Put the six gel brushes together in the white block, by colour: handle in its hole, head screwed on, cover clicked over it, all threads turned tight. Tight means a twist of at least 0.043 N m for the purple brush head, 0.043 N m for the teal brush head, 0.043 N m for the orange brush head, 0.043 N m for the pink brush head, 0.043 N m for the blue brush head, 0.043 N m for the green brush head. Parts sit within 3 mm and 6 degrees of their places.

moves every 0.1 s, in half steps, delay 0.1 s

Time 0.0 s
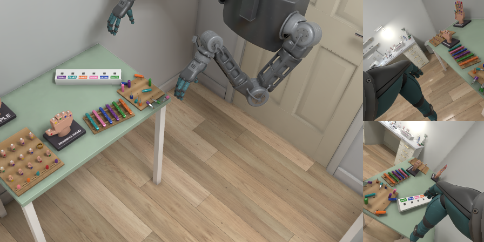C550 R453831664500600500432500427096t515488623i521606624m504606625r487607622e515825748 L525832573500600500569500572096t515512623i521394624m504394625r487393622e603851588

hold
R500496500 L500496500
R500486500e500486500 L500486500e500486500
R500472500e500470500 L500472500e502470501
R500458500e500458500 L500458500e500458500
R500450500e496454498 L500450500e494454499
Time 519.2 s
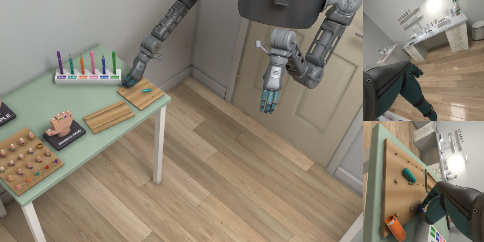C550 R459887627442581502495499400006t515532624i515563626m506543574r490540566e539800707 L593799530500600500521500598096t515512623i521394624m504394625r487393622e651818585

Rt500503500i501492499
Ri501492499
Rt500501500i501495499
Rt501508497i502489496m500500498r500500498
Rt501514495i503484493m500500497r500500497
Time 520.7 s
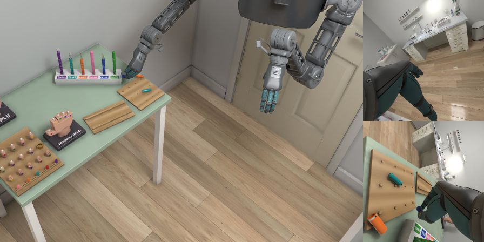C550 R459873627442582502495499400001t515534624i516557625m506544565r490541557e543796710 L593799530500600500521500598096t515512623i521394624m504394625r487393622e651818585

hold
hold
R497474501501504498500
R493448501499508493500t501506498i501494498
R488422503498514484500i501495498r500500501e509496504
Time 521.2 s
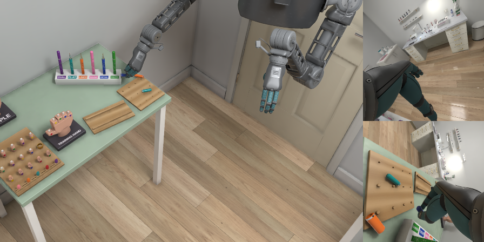C550 R459870628443582504493499400001t515535624i516557626m506545564r490542557e544796710 L593799530500600500521500598096t515512623i521394624m504394625r487393622e651818585

R481412505497520477500m500500501e506506496
R478416506496524474500e497510492
R477430507494526473500t501505499r500500501e489518484
R476442509494528473500e489530475
R477452507492528473500e488538467
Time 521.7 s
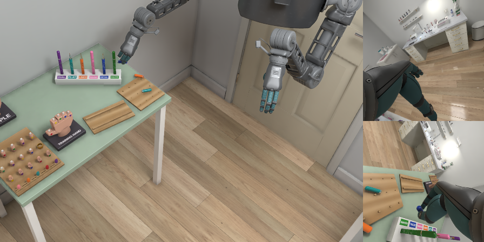C550 R455850630463592509474499403001t516535624i516557625m506545565r490542558e544797709 L593799531500600500521500598096t515512623i521394624m504394625r487393622e651818585

R477462507491528472500e485538465
R476468509490526474500e477526472
R475472511489526475500
R475474511487526475500
R477478512484528476500
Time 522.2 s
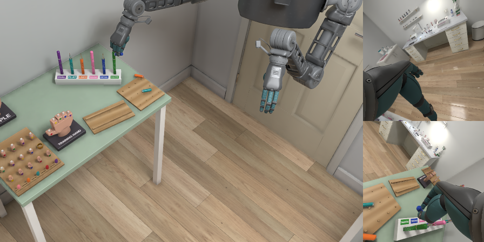C550 R450841632488599506452500412002t516534624i516557625m506545565r490542558e539804702 L593799530500600500521500598096t515512623i521394624m504394625r487393622e651818585

R477480512484528478500
R477484512484528478500
R477486512484526478500
R477488512481526479500
R478492515480526480500
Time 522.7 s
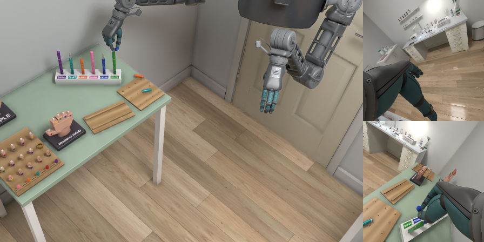C550 R445837634510599492432500427002t516534624i516557625m506545565r490542558e533806699 L593799530500600500521500598096t515512623i521394624m504394625r487393622e651818585

R478494515479526482500
R479496513479526482500
R479496513477528483500e499506493
R480498515476528485500e503502497
R482500516476526485500i501496499m500499501
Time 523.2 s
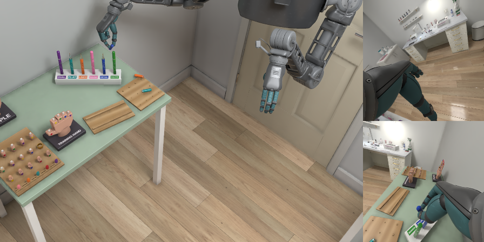C550 R440835637521593469417500445002t516534624i516557625m506545565r490542558e532808696 L593799530500600500521500598096t515512623i521394624m504394625r487393622e651818585

R483502514475526487500
R482504512474526489500
R481506513474528489500
R483508514474528491500
R484508512473526492500
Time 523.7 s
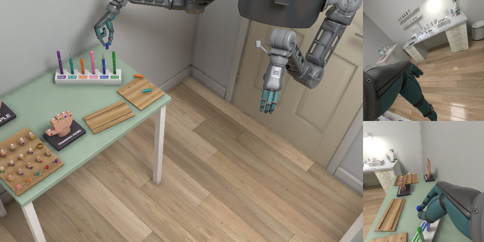C550 R435835640521580444406501466001t516535624i517558626m506544566r490542558e534811692 L593799530500600500521500598096t515512623i521394624m504394625r487393622e651818585

R484512512472526494500
R484516512472526494500
R486522511472526494500
R489524510473524497500
R493522506483516499500
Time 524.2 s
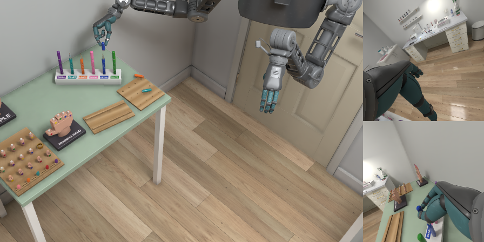C550 R430838642509562422401501489001t516535624i517558626m506544566r490542558e539817685 L593799530500600500521500598096t515512623i521394624m504394625r487393622e651818585

R497518503
R497508501
hold
hold
R500502500502500501500
R500504500501500503500
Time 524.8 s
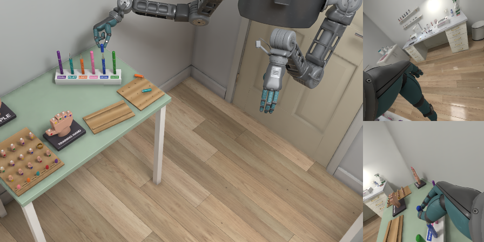C550 R429841642506558418400500493001t516535624i517558626m506544566r490542558e541819682 L593799530500600500521500598096t515512623i521394624m504394625r487393622e651818585

R500506500
R502508501
R500510500
R500510500
R500512500
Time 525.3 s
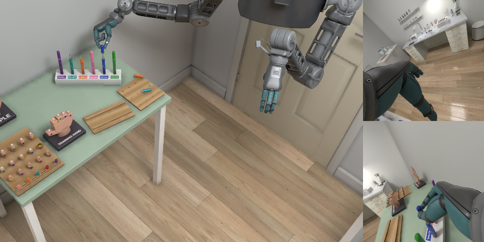C550 R429843643505558419400499493001t516535624i517558626m506544566r490542558e541820682 L593799530500600500521500598096t515512623i521394624m504394625r487393622e651818585

R500514500
R500518500
R500520500
R501522498
R501520498
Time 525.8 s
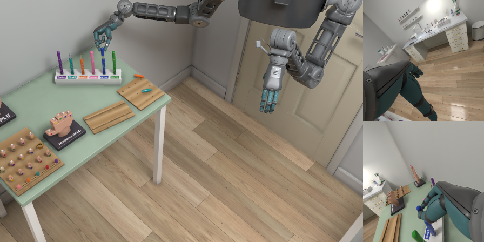C550 R429847643505558419400499493001t516535624i517558626m506544566r490542558e541820680 L593799530500600500521500598096t515512623i521394624m504394625r487393622e651818585

R500518500
R500512500
R500508500
R500506500
hold
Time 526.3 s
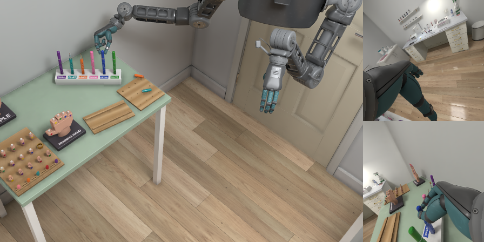C550 R429851642505558419400499493001t516535624i517558626m506544566r490542558e541821679 L593799530500600500521500598096t515512623i521394624m504394625r487393622e651818585

hold
R500500500
hold
Rt501504499i500496499
R500500500500502500500t500501500i500499500
Rt500499500i500501500
R502498501t500497500i500503500
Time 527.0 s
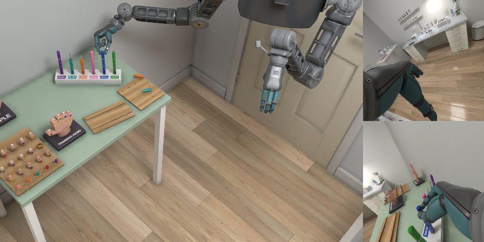C550 R429851642505558419400499493001t516535624i516558626m506544566r490542558e541821679 L593799530500600500521500598096t515512623i521394624m504394625r487393622e651818585

R500498500504500500500t500495500i500505500
R501494498515502500500t500494500i499506500m500499503r500499503
R500490496529506499500t500497500m500498504r500499505
R500488496536510498500m500498504r500499505
R501488494538510499500t499500500m500499503r500499505
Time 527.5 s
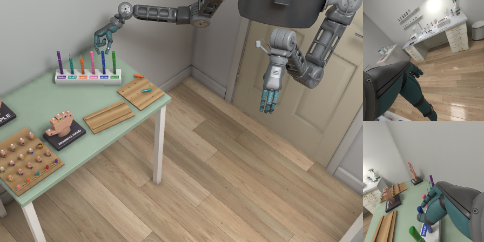C550 R430851642503566425400500496010t516529624i516564626m506543568r490541561e543820681 L593799530500600500521500598096t515512623i521394624m504394625r487393622e651818585

R501488492538510497500m500500502
R501488492537510496500m500501502
R499486493537512495500r500500501
R499488493537512495500m500501502
R500488491537512495500
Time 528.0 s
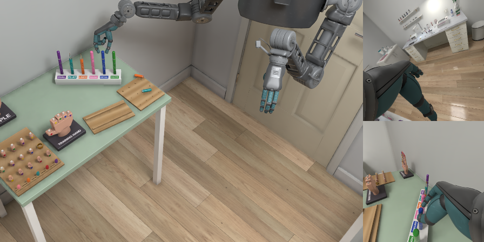C550 R430848641499587451400503506010t515529624i516565626m506542572r490540566e542818685 L593799530500600500521500598096t515512623i521394624m504394625r487393622e651818585

R500490491536510492500
R499488493536510492500m500501501
R499488493537512490500
R499490493535512489500
R494492493533512488500
